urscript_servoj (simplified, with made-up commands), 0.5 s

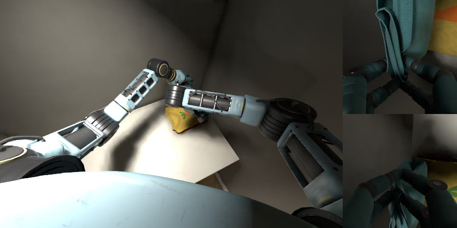R joints 67 6 -96 86 39 -111 -46, 477 -66 187, 38 -54 -75, -43 61 -66, 0, tips 19 -2 131, 19 6 133, -19 2 131, -19 -16 131. L joints 35 12 -32 77 46 -65 -29, 606 27 184, 38 -54 -75, -43 61 -66, 2, tips 20 7 127, 19 -11 129, -19 -5 127, -19 5 127. Torso joints 835. Base. Camera 120 13 718, 49 10 -87, 19 -98 0
right: servoj([1.1768, 0.1128, -1.6739, 1.4951, 0.6813, -1.9300, -0.8021])
right: rq_move(255)
right: set_thumb([0.019, -0.002, 0.131])
right: set_index([0.019, 0.006, 0.133])
right: set_middle([-0.019, 0.002, 0.131])
right: set_ring([-0.019, -0.016, 0.131])
left: servoj([0.6086, 0.2008, -0.5610, 1.3398, 0.7970, -1.1275, -0.5079])
left: rq_move(250)
left: set_thumb([0.020, 0.007, 0.127])
left: set_index([0.019, -0.011, 0.129])
left: set_middle([-0.019, -0.005, 0.127])
left: set_ring([-0.019, 0.005, 0.127])
set_torso([0.835])
set_base([0.000, 0.000, 0.0000])

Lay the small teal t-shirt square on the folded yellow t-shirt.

right: servoj([1.1132, 0.0107, -1.7221, 1.4005, 0.6385, -1.9217, -0.7462])
right: set_thumb([0.018, 0.024, 0.112])
right: set_index([0.019, -0.034, 0.099])
right: set_middle([-0.019, -0.033, 0.100])
right: set_ring([-0.019, 0.023, 0.104])
left: servoj([0.5025, 0.2699, -0.5302, 1.3993, 0.8504, -1.0700, -0.5780])
left: rq_move(255)
left: set_thumb([0.019, -0.011, 0.116])
left: set_index([0.019, 0.023, 0.105])
left: set_middle([-0.019, 0.024, 0.106])
left: set_ring([-0.019, -0.023, 0.107])
set_base([0.000, 0.000, 0.0002])
